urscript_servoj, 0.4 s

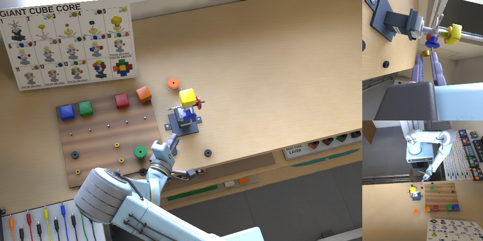R joints -52 63 -22 131 -127 78 63, 499 57 128, 75 -65 -11, 32 21 92, 15. Torso joints 552. Base. Camera 82 234 1336, 36 -16 -92, -28 -96 6
servoj([-0.8995, 1.1030, -0.3924, 2.2894, -2.2154, 1.3658, 1.0971])
rq_move(203)
set_torso([0.552])
set_base([0.000, 0.000, 0.0000])

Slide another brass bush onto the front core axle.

servoj([-0.8812, 1.2788, -0.5168, 2.2847, -2.3440, 1.5968, 1.3433])
rq_move(255)
set_base([0.000, 0.000, 0.0002])
